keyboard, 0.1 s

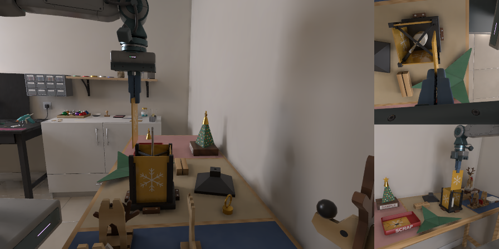R -141 41 536, 0 100 -1, -99 0 -10, 2. Camera 327, 1 20 98, 100 -3 0

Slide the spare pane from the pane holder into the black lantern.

> f3 s4 x1
